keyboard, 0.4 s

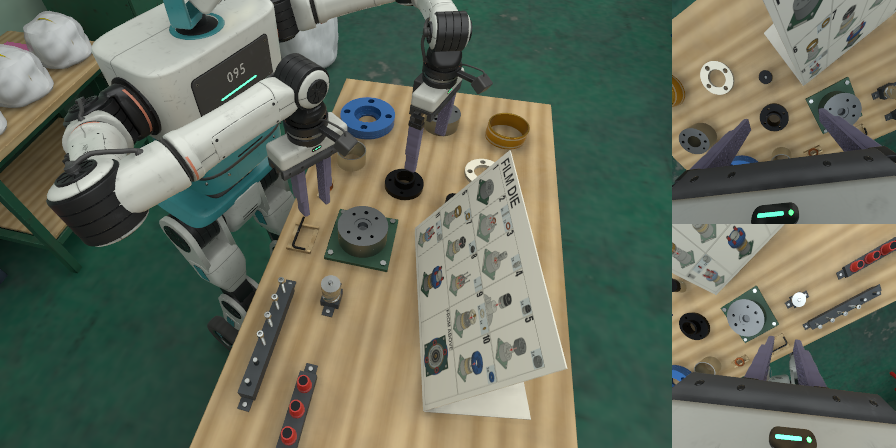R -57 597 516, 0 100 1, -79 0 -61, 36. L 182 626 696, 0 100 0, -58 0 -82, 128. Base. Camera 824, -2 79 61, 100 3 0

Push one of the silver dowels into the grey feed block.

R> a37 f37 s72 e12
